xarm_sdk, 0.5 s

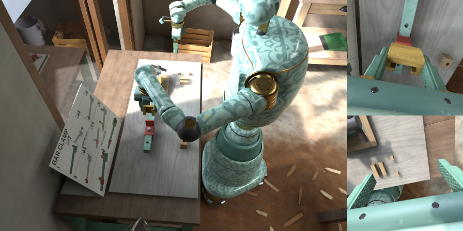R 418 -296 199, 0 0 -100, -1 -100 0, 110. L 510 183 199, 0 0 -100, -100 2 0, 54. Base. Camera 339 975 1171, 5 -62 -79, -100 -8 0
right.set_servo_cartesian([418.2, -296.4, 198.8, 180.0, -0.2, -0.4])
right.set_gripper_position(847)
left.set_servo_cartesian([510.2, 183.2, 199.5, -179.9, 0.3, -91.3])
left.set_gripper_position(415)
base.move(0.0, 0.0, 0.0)

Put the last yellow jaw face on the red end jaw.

left.set_servo_cartesian([512.4, 183.8, 162.4, -179.5, 0.2, -89.9])
left.set_gripper_position(338)
base.move(0.0, 0.2, 0.0)
